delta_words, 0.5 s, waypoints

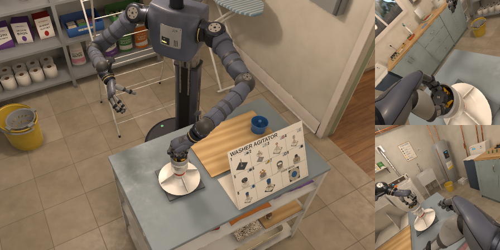R -264 1165 1233, 84 47 -27, -30 0 -95, 96, tips 15 -12 123, 21 106 124, 4 106 125, -13 107 122, -28 104 102. L -14 1247 974, 0 100 0, 100 0 8, 28, tips 15 -25 124, 24 -68 125, 6 -68 125, -10 -43 56, -22 -41 51. Base. Camera 1455, 1 73 68, 100 -2 0

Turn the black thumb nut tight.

R left 1 tipaway 0t500500500 L left 2 away 1 cw 28 open 4t500503500i500497500m500497500r500500500l501501501 B500500500
